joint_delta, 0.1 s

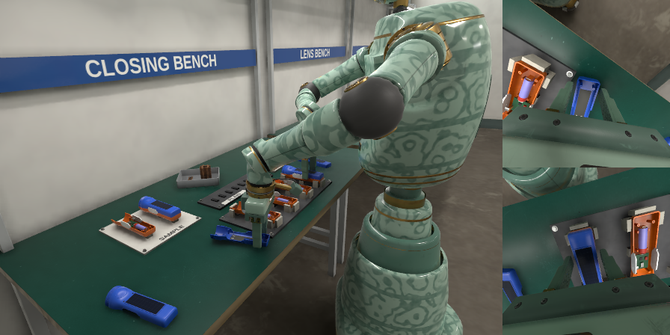R joints 70 15 -98 111 92 -104 153, 318 -8 46, -1 1 -100, 36 93 1, 50. L joints 68 69 -93 104 88 -72 60, 412 376 21, 5 -1 -100, 2 100 0, 49. Torso joints 318. Base. Camera 248 1013 452, 25 -90 -35, -97 -25 -5

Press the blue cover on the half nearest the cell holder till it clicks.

R502500501501503499500500 L500498500497501500499479 B500500500
